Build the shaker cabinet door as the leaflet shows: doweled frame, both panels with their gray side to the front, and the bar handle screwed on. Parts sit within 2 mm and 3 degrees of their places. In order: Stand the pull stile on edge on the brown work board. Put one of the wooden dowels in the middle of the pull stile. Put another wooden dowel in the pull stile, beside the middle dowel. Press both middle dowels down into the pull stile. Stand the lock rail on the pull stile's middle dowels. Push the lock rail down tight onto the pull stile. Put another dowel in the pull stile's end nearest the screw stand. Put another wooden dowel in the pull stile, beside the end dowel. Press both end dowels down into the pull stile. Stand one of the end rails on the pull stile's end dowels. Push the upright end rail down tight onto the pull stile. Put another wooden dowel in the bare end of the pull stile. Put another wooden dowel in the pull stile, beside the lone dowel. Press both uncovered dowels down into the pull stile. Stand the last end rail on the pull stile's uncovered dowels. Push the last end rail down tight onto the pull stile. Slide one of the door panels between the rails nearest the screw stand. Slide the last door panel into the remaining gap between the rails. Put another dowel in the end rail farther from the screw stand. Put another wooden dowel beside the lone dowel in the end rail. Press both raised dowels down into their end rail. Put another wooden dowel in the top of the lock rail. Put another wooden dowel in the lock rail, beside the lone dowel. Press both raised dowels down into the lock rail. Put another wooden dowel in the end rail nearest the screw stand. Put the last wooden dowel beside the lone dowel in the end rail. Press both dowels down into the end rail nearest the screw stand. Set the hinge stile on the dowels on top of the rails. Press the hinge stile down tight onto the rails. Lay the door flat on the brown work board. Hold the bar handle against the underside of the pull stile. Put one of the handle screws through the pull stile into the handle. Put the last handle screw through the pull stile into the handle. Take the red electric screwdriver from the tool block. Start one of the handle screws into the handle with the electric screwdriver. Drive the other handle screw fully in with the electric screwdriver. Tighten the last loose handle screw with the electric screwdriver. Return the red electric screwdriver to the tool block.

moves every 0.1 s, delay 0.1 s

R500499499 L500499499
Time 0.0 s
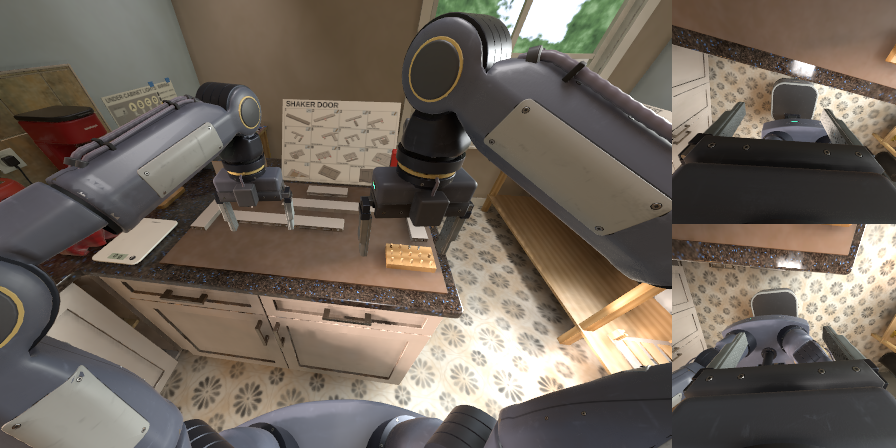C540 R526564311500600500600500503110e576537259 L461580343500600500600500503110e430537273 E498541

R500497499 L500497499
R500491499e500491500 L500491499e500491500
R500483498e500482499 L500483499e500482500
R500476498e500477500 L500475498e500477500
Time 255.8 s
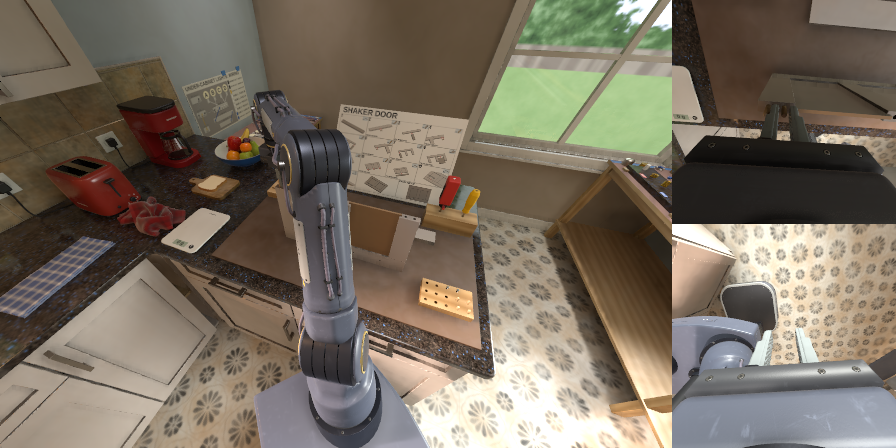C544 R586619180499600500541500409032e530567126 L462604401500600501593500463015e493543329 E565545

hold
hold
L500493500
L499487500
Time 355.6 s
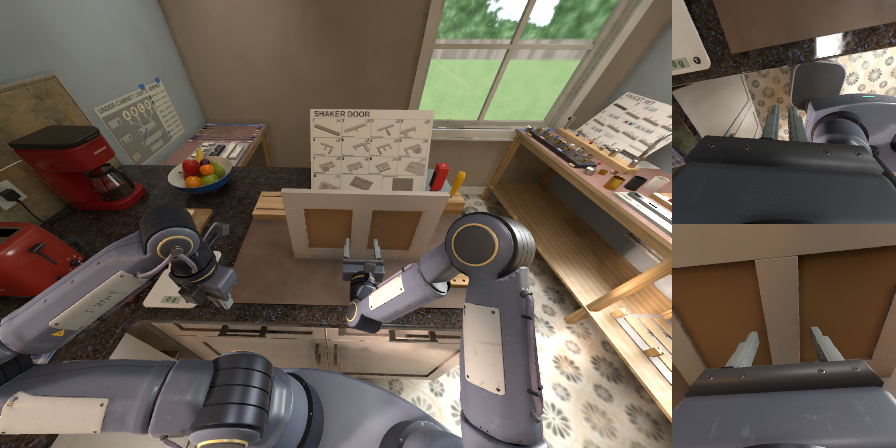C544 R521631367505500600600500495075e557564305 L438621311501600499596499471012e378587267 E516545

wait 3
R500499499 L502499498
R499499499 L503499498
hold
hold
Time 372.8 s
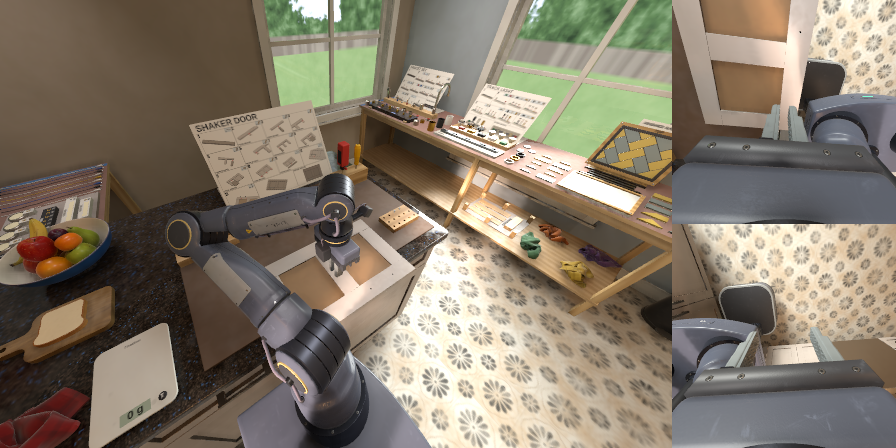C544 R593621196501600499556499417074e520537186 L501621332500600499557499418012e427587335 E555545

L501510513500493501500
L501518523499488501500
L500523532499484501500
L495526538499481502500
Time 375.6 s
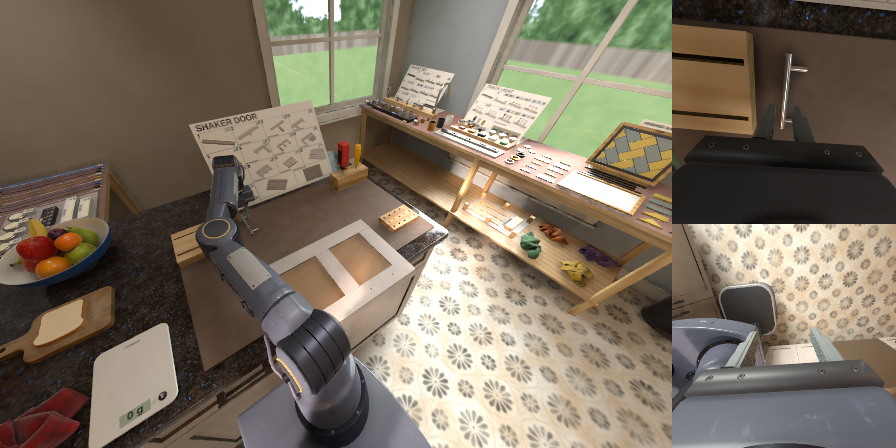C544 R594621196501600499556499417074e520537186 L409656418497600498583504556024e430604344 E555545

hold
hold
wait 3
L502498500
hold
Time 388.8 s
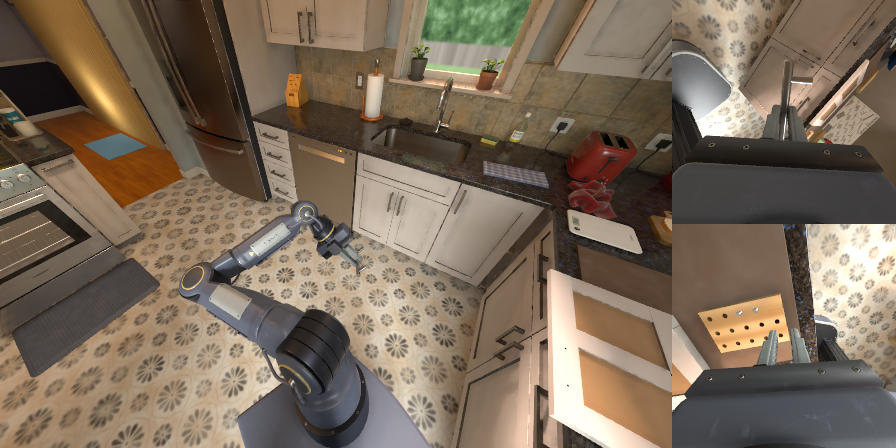C544 R636649190500600499435500424018e576542175 L518645356568569475573434516011e417628328 E555545

B502487518
B501489514
B501493509
hold
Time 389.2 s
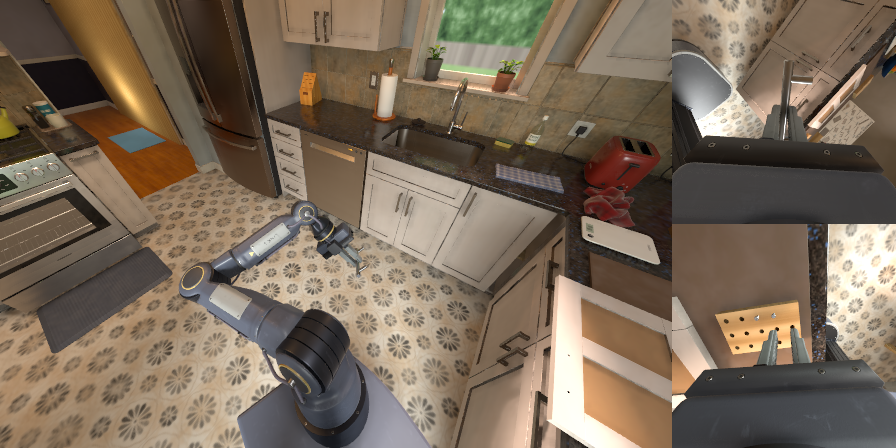C544 R636649190500600499435500424018e576542175 L518645356568569475573434516011e417628328 E555545

hold
hold
hold
hold
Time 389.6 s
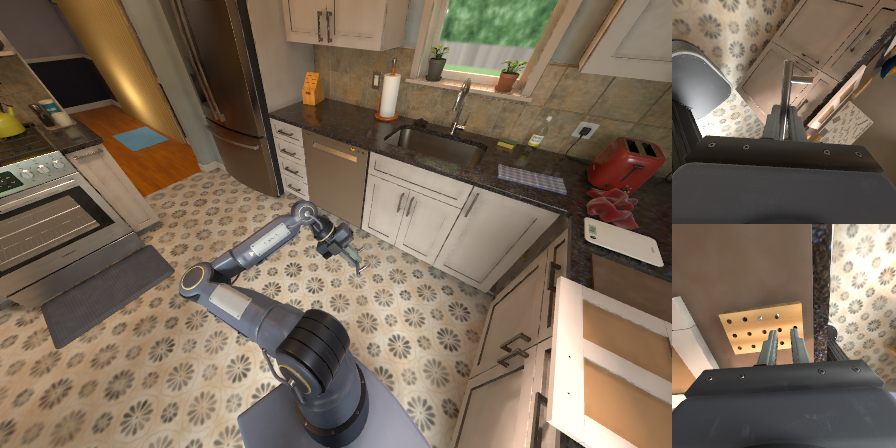C544 R636649190500600499435500424018e576542175 L519645356568569475573434516011e417628328 E555545

E498500
E483500
E457500
E424500
E392500
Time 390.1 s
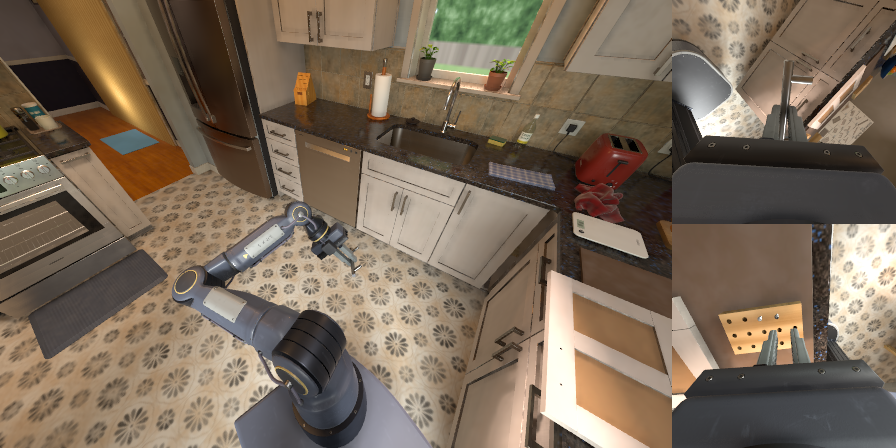C544 R638649198500600499439500421018e579542179 L511645357569569479572434520011e412628323 E552545

E366500
E349500
E344500
E349500
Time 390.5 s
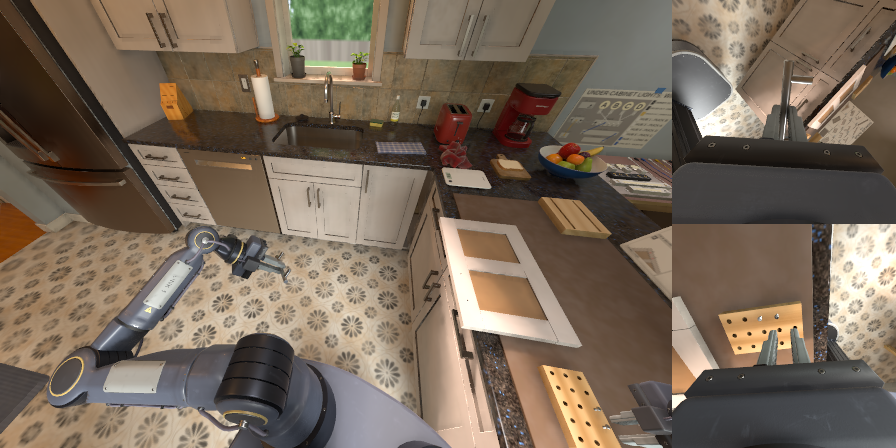C544 R637649268500600500485500401018e595542224 L450645347571569515554434552011e379628270 E523545

E365500
E391500
E424500
hold
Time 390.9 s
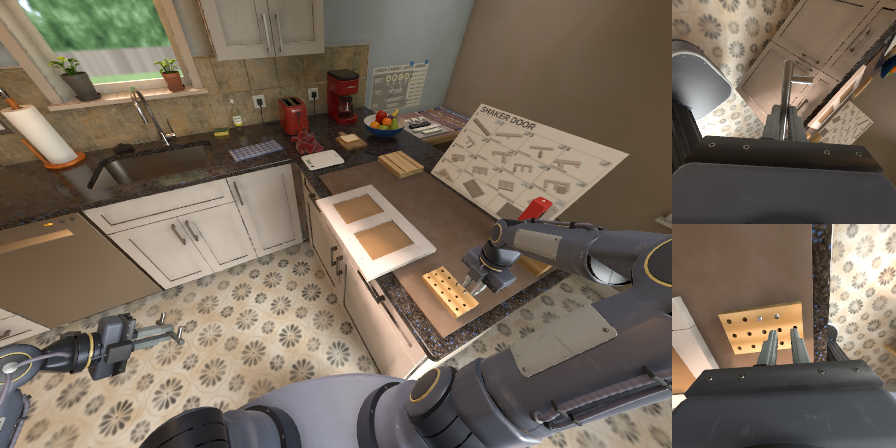C544 R593649339501600500543500410018e583542279 L394645300550569552515434573011e378628196 E489545

hold
hold
hold
hold
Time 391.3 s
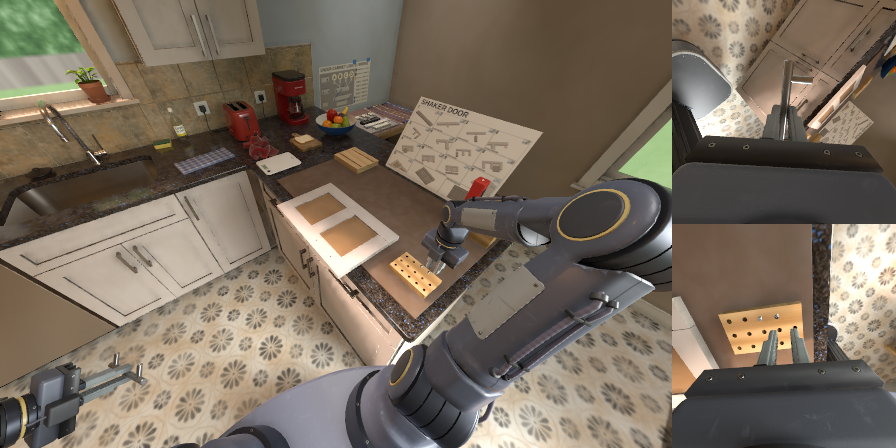C544 R577649352501600500555500417018e575542290 L385645284542569559505434575011e384628179 E481545

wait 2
R499500506500499500500 L505498506501500499500
R497501514500498500500 L511498514502500498500
R494505523500496500500 L521498526503499497500
R492510526500495500500 L529498535505499496500
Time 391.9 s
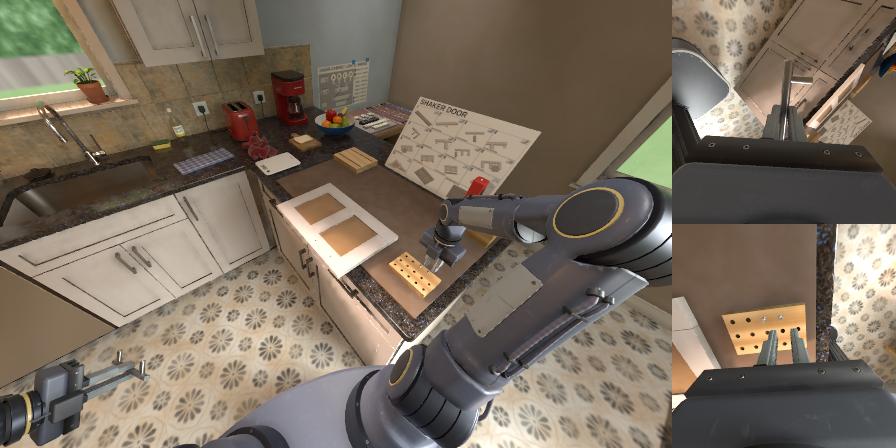C544 R576649355501600500556500417018e576543293 L387645287543568560504433574011e383628180 E481545

R495514519 L535498541506499497500
R499515506 L536500541507500497500
R501509500 L538502539508500498500
L539504539509500498500
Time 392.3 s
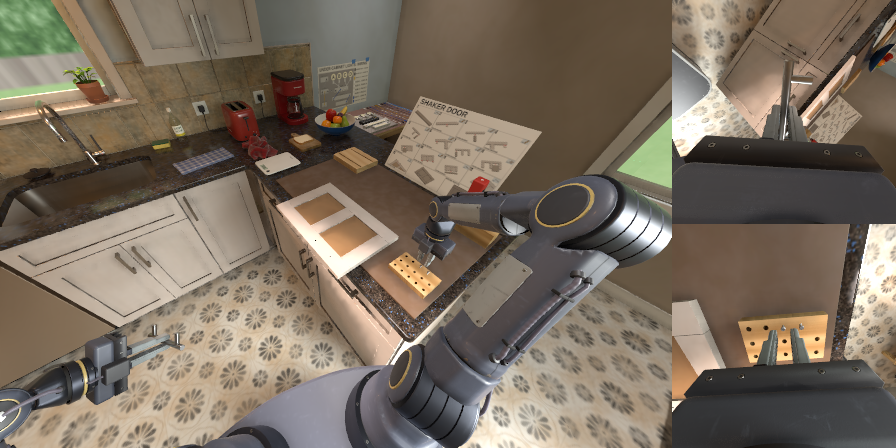C544 R574654362501600500560499420018e578547300 L400645302546561565500427569011e376630189 E481545

L539506538509501499500
L539508539510501499500
L540509538511502500500e486515540
L540511537511502500500e489520544
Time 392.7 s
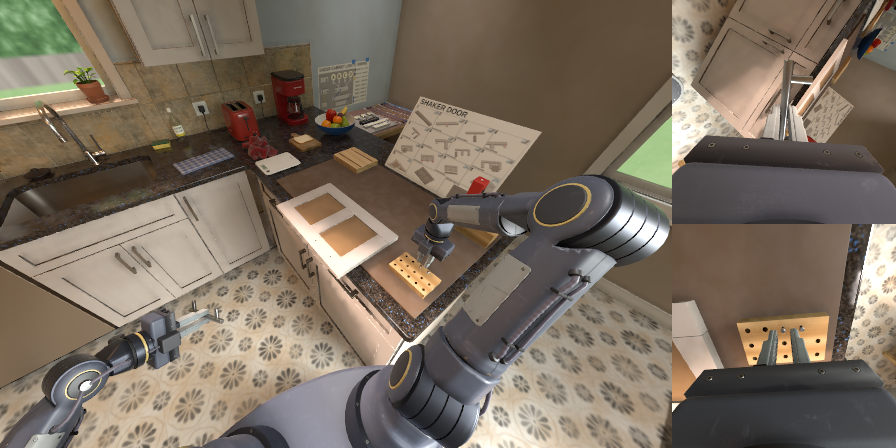C544 R574655362501600500560499420018e579547301 L417648319548552571499419559011e369634203 E481545

L540512536511503500500e494526547
L539513535511504500500e500532547
L540514535511504500500e506537547
L539516535511504500500e512540545
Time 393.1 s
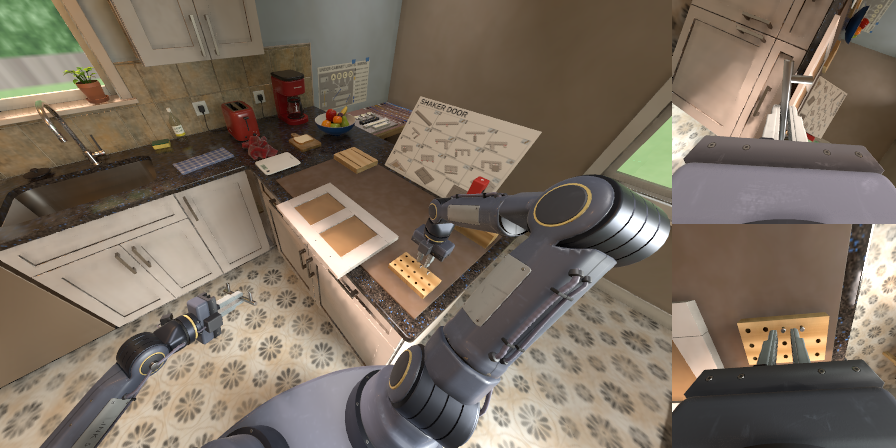C544 R574655362501600500560500420018e579547301 L433653334551540576501411546011e367645222 E481545

L538517534512505500500e517538542
L537519534512507500500e513525541
L538521534512508500500e507508544
L537522534512509499500
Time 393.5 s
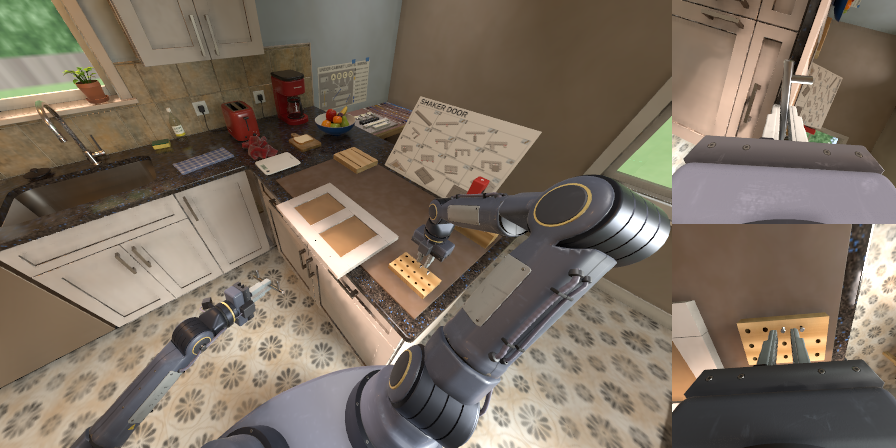C544 R574655362501600500560500420018e578547301 L450660348558527577503405531011e372659240 E481545

L535522532512510498500
L529522531511509498500e493438574
L523521532511510498500e507436580
L523522532511513497500e525455577
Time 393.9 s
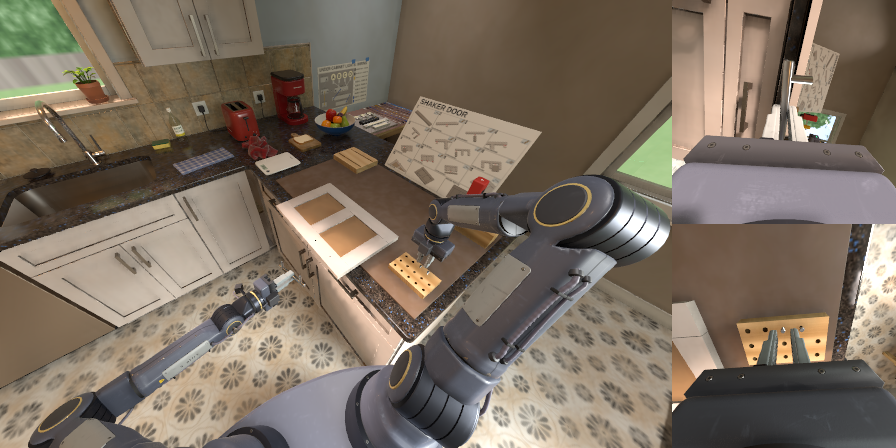C544 R574655362501600500560500420018e579547301 L465669362569513572503401515011e371645265 E481545

L525518528509513497500e532480560
L524512523506509497500e532498543
L520506517503505498500e523505525
L516502513e517504517
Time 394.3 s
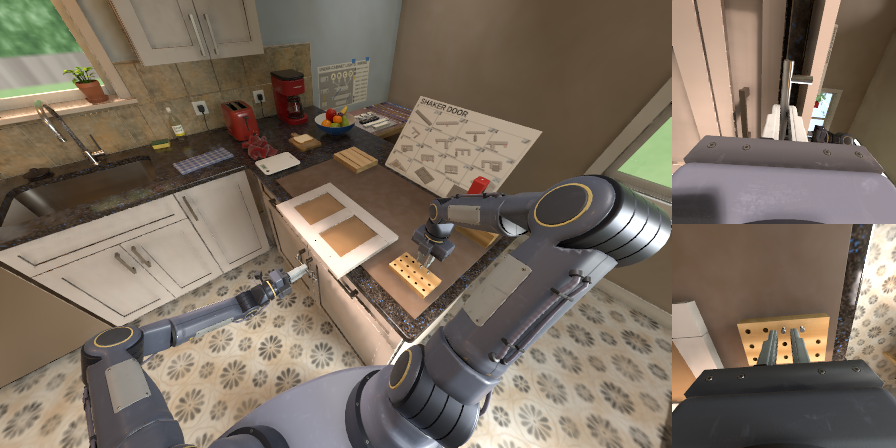C544 R574655361501600500560500420018e578547300 L475677374580501560500400502011e382634290 E481545

L510499508
L504498503
hold
hold
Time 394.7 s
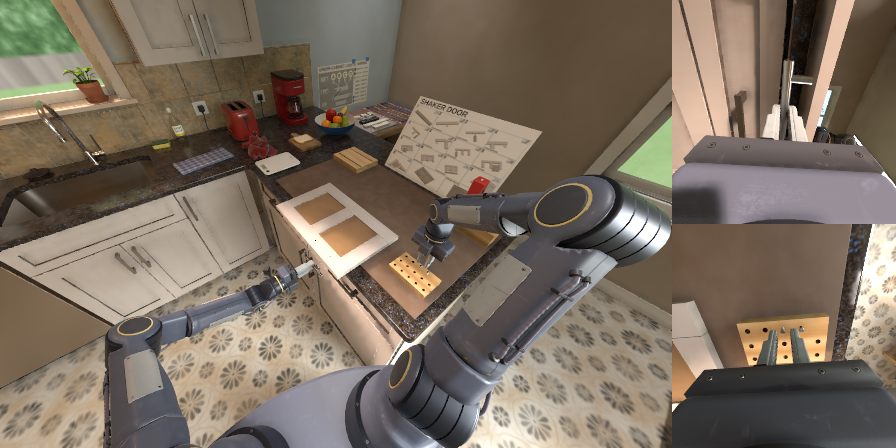C544 R574655361501600500560500420018e578547300 L480678378581500558499400501011e387635295 E481545

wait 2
R499499498 L499499498
R498499498
L499498498
hold
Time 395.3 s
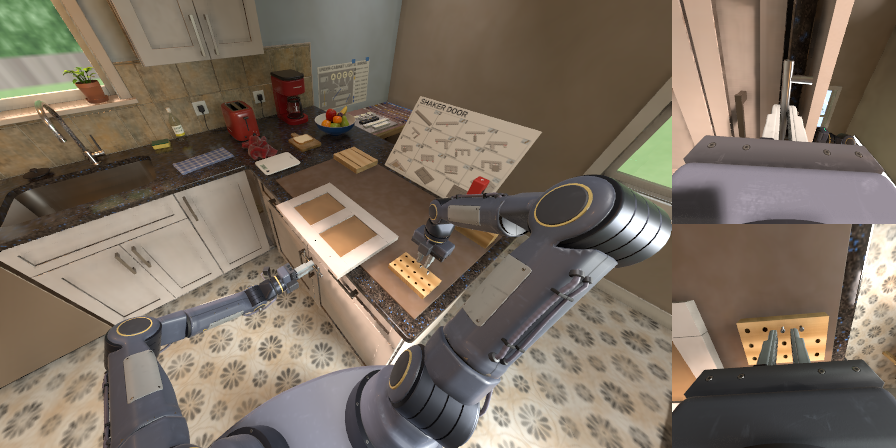C544 R573655361501600500560500420018e578547300 L479678378581500559499400501011e387635295 E481545

R500499499
L500499499
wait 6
L505498502501500500500
L510498506
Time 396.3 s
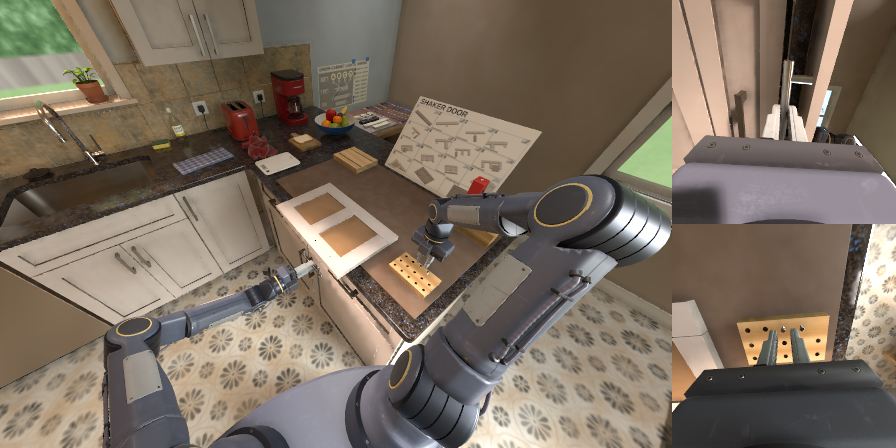C544 R573655361501600500560500420018e578547300 L479678378581500559499400501011e387635295 E481545

L514498509501500500500
L516497510501500500500
L515496510
L513496509501500500500
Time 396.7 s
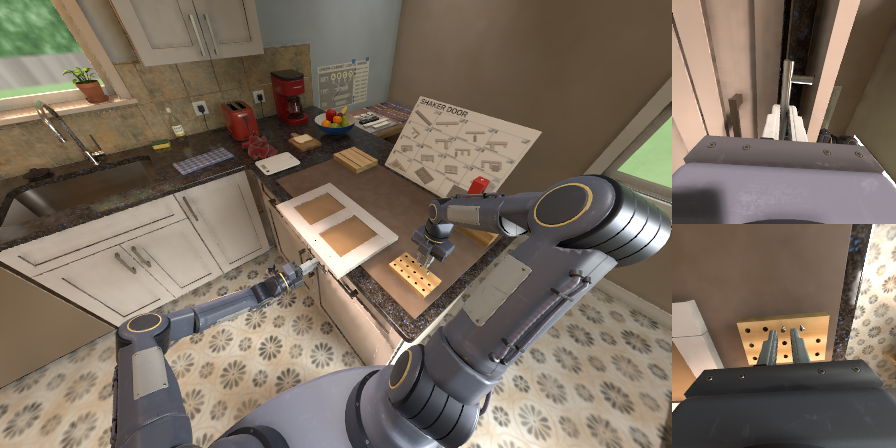C544 R573655361501600500560500420018e578547300 L484677381581500558499400500011e391637298 E481545

L510496507
L508497505
L504498502
hold
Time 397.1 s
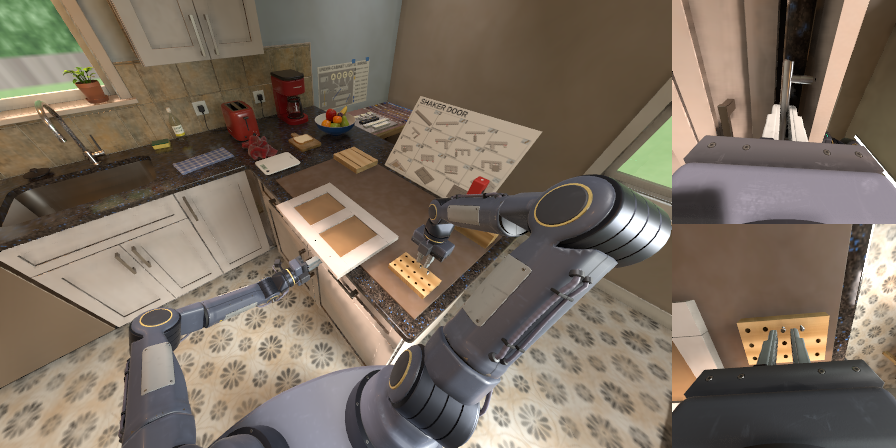C544 R573655361501600500560500420018e578547300 L489676385581499558500400499011e395637301 E481545

hold
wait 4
L500497499
L500495499500500499500
L500494499
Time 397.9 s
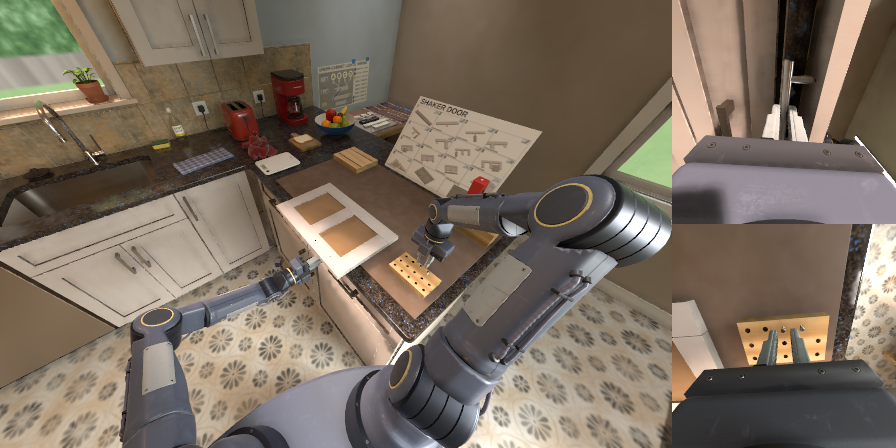C544 R573655361501600500560500420018e578547300 L490675385581499558499400499011e395637301 E481545

L499495499
hold
hold
hold
hold
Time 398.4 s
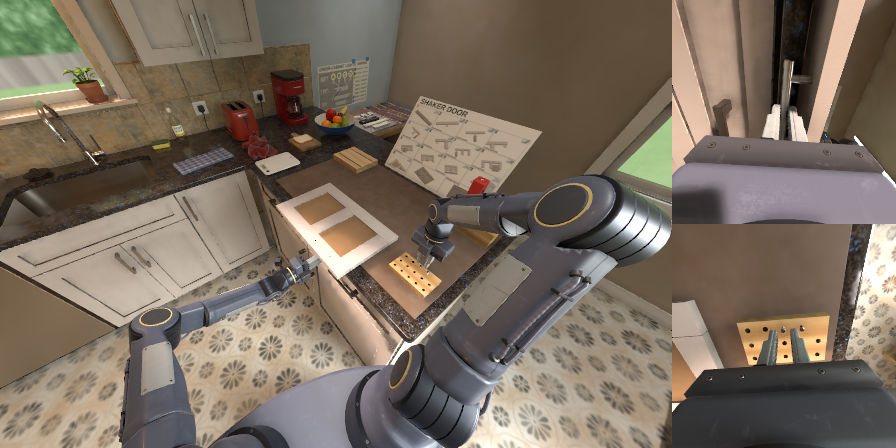C544 R573655361501600500560500420018e578547300 L490675385581499558499400500011e395637301 E481545

hold
R499504499
R498509499500501501500
R498511499
R499510499
R499506499
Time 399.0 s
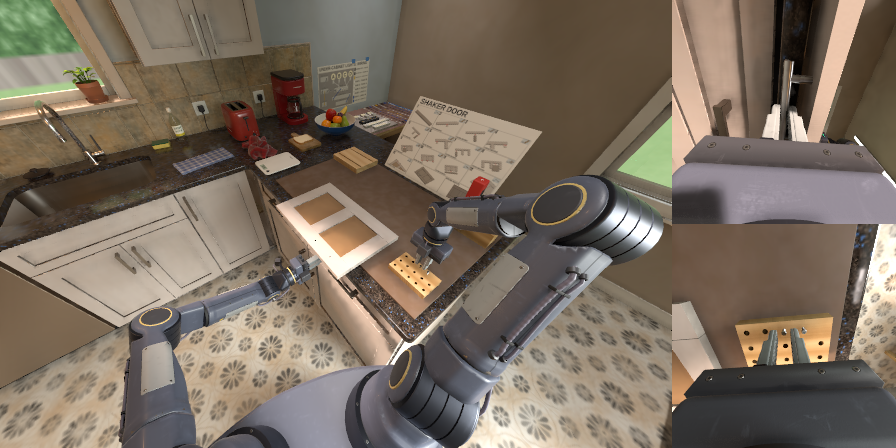C544 R573658361500600500559500419018e579548302 L490675385581499558499400500011e395637301 E481545

hold
R500499498
R500498498501500500482
hold
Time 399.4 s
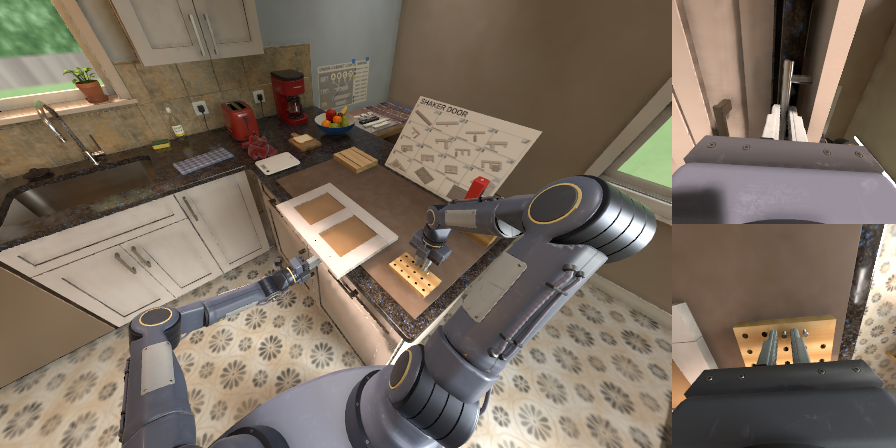C544 R573660361500600500559500419018e579549303 L490675385581499558499400500011e395637301 E481545

hold
hold
hold
hold
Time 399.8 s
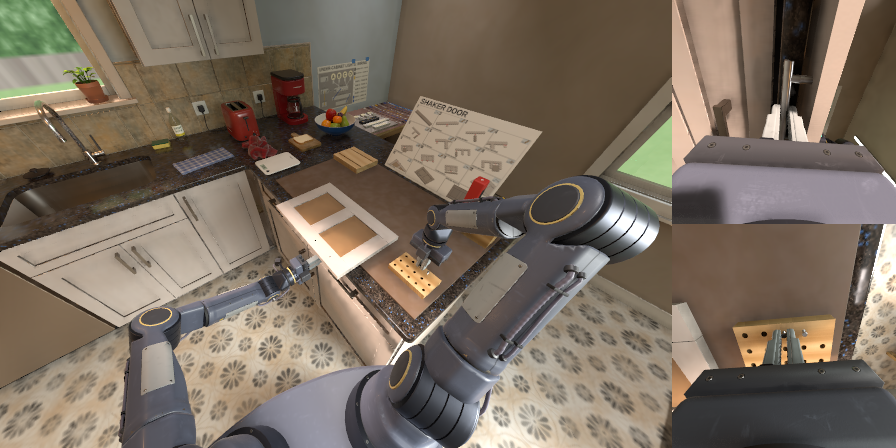C544 R573660361500600500559501419007e579549302 L490675385581499558499400500011e395637301 E481545

hold
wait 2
R500492499
R499484499
R496475499
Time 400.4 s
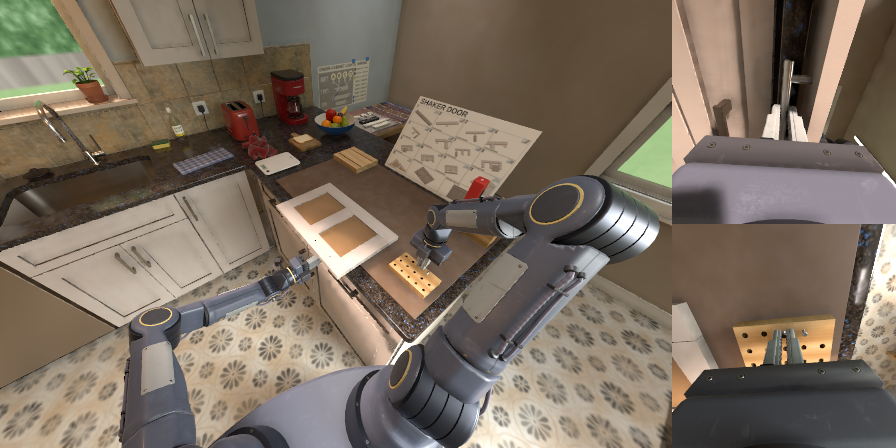C544 R573659361500600500559501419006e579549302 L490675385581499558499400500011e395637301 E481545

R489472501499499500500
R474476505498498500500
R459484509498498500500
R449489510498498499500
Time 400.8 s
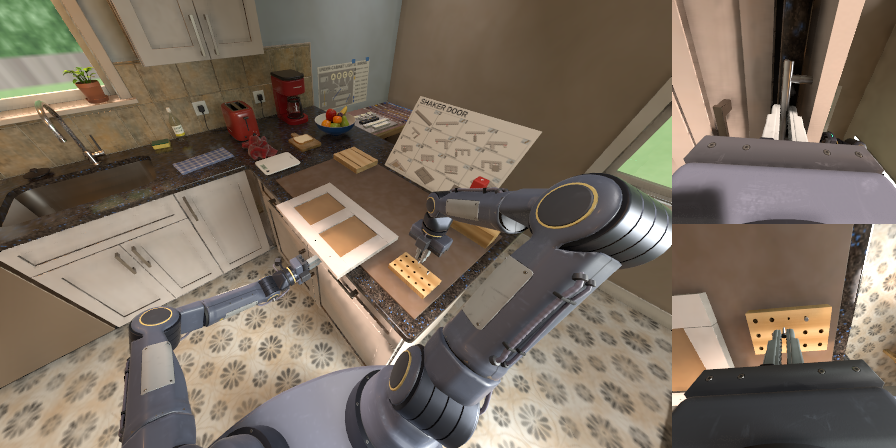C544 R568649363500600499560500420006e576545299 L490675385581499558499400500011e395636301 E481545

R447491510e493507520
R445492509499499500500
R445493508499499500500
R446495508500499500500
